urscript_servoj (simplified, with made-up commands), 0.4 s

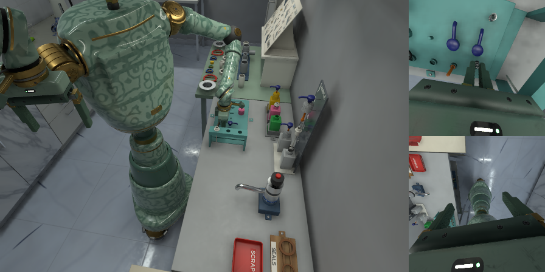R joints 158 78 -118 124 -118 146 -144, 279 -361 522, 0 0 -100, -72 -69 0, 110. L joints 53 59 -100 112 69 -72 116, 299 283 42, 2 1 -100, 49 -87 0, 10. Torso joints 458. Base. Camera 782 -453 880, -44 53 -72, 78 63 -1
right: servoj([2.7546, 1.3599, -2.0654, 2.1578, -2.0516, 2.5561, -2.5115])
right: rq_move(0)
left: servoj([0.9288, 1.0237, -1.7415, 1.9594, 1.1992, -1.2490, 2.0235])
left: rq_move(232)
set_torso([0.458])
set_base([0.000, 0.000, 0.0000])

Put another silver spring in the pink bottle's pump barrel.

right: servoj([2.7526, 1.3581, -2.0644, 2.1571, -2.0494, 2.5535, -2.5090])
left: servoj([1.0625, 1.1654, -1.6785, 2.0211, 1.4313, -1.3398, 1.8740])
left: rq_move(236)
